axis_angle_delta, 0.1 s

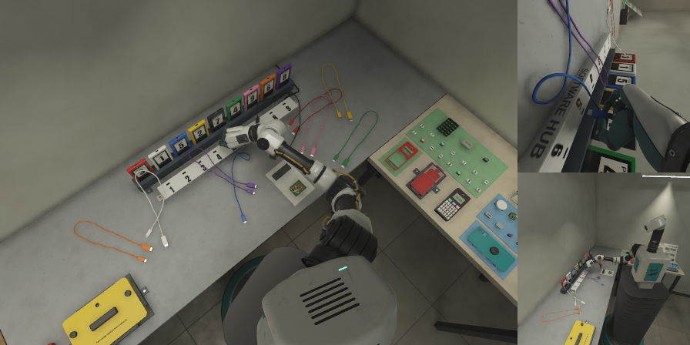R 548 -389 75, 76 -23 -61, 33 94 7, 5, tips 19 32 107, 19 59 109, 7 45 63, -10 42 56, -22 42 51. Base. Camera 104 18 1143, 22 -31 -93, -81 -59 1

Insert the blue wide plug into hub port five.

position: 0.0 0.0 -0.1; rotation: 0.01 -1.00 0.00 1.2; gripper: 0.0; thumb: 0.0 1.0 -0.5; index: 0.2 -1.1 -0.6; middle: 0.0 0.0 0.0; ring: 0.0 -0.1 0.1; little: 0.0 0.0 0.0
base: 0.0 0.0 0.0
